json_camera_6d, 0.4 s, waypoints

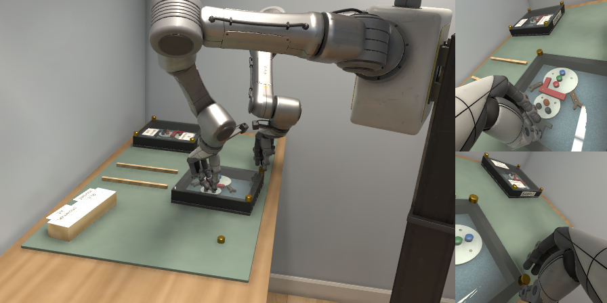R 110 38 1503, -7 94 34, -24 -35 91, 25, tips 15 30 134, 26 71 136, 7 71 135, -11 43 71. L -46 94 1356, 19 91 36, 65 16 -74, 5, tips 17 -40 135, 26 -61 136, 7 -62 135, -11 -43 71. Base. Camera 635, 6 -93 -35
{"right": {"position": [0.110, 0.038, 1.503], "rotation": [-0.969, 0.023, -0.247, -0.239, -0.349, 0.906], "gripper": 0.025, "thumb": [0.015, 0.030, 0.134], "index": [0.026, 0.071, 0.136], "middle": [0.007, 0.071, 0.135], "ring": [-0.011, 0.043, 0.071]}, "left": {"position": [-0.046, 0.094, 1.356], "rotation": [0.736, -0.374, 0.565, 0.651, 0.162, -0.741], "gripper": 0.005, "thumb": [0.017, -0.040, 0.135], "index": [0.026, -0.061, 0.136], "middle": [0.007, -0.062, 0.135], "ring": [-0.011, -0.043, 0.071]}, "base": [0.000, 0.000, 0.000]}

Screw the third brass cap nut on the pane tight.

{"right": {"position": [0.109, 0.041, 1.506], "rotation": [-0.393, 0.299, -0.869, -0.918, -0.188, 0.350], "gripper": 0.025, "thumb": [0.015, 0.030, 0.134], "index": [0.025, 0.071, 0.136], "middle": [0.007, 0.071, 0.135], "ring": [-0.011, 0.043, 0.071]}, "left": {"position": [-0.047, 0.100, 1.359], "rotation": [0.736, -0.378, 0.562, 0.649, 0.160, -0.744], "gripper": 0.020, "thumb": [0.017, -0.040, 0.135], "index": [0.026, -0.061, 0.136], "middle": [0.008, -0.090, 0.143], "ring": [-0.011, -0.043, 0.072]}, "base": [0.000, 0.000, 0.000]}
